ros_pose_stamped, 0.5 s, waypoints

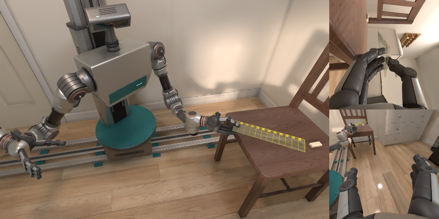R 259 -491 612, 80 51 -32, 56 -82 10, 126, tips 0 -75 145, 23 74 147, 0 74 147, -23 74 147. L 680 227 523, 94 28 18, -17 -5 98, 0, tips 0 10 145, 23 -5 146, 0 -5 146, -23 -5 146. Base. Camera 897 -481 1221, -54 53 -65, 72 70 -3
right_pose: {position: {x: 0.2589, y: -0.4907, z: 0.6121}, orientation: {x: -0.768, y: -0.268, z: -0.566, w: 0.132}}
right_gripper: {position: 0.1261}
right_thumb: {thumb_x: 0.0000, thumb_y: -0.0753, thumb_z: 0.1451}
right_index: {index_x: 0.0230, index_y: 0.0736, index_z: 0.1467}
right_middle: {middle_x: 0.0000, middle_y: 0.0736, middle_z: 0.1467}
right_ring: {ring_x: -0.0230, ring_y: 0.0736, ring_z: 0.1467}
left_pose: {position: {x: 0.6803, y: 0.2267, z: 0.5228}, orientation: {x: 0.384, y: 0.515, z: 0.615, w: 0.457}}
left_gripper: {position: 0.0000}
left_thumb: {thumb_x: 0.0000, thumb_y: 0.0103, thumb_z: 0.1446}
left_index: {index_x: 0.0230, index_y: -0.0048, index_z: 0.1461}
left_middle: {middle_x: 0.0000, middle_y: -0.0048, middle_z: 0.1461}
left_ring: {ring_x: -0.0230, ring_y: -0.0049, ring_z: 0.1462}
base: {forward: 0.0000, left: 0.0000, turn_left: 0.000}

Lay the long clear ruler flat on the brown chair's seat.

right_pose: {position: {x: 0.2587, y: -0.4906, z: 0.6120}, orientation: {x: -0.768, y: -0.268, z: -0.567, w: 0.131}}
left_pose: {position: {x: 0.6891, y: 0.1962, z: 0.4647}, orientation: {x: 0.362, y: 0.554, z: 0.627, w: 0.411}}
left_thumb: {thumb_x: 0.0000, thumb_y: -0.0134, thumb_z: 0.1311}
left_index: {index_x: 0.0230, index_y: 0.0087, index_z: 0.1394}
left_middle: {middle_x: 0.0000, middle_y: 0.0087, middle_z: 0.1394}
left_ring: {ring_x: -0.0230, ring_y: 0.0073, ring_z: 0.1408}
base: {forward: 0.0001, left: 0.0000, turn_left: 0.000}
